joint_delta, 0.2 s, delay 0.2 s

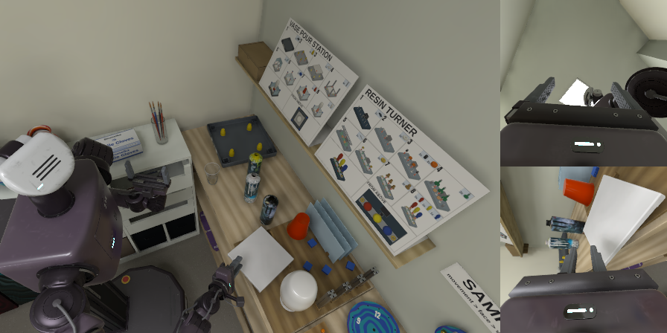R joints 77 57 -125 112 22 -9 -39, 515 -73 128, 63 68 -37, 0 -47 -88, 26. L joints -43 13 -13 136 8 89 98, 230 183 429, 0 0 100, -95 32 0, 110. Torso joints 821. Base. Camera 388 -429 1174, 19 60 -78, 98 -19 9

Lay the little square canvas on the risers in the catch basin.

R236415561228802687633500 L498500500500500502501500 B500500500
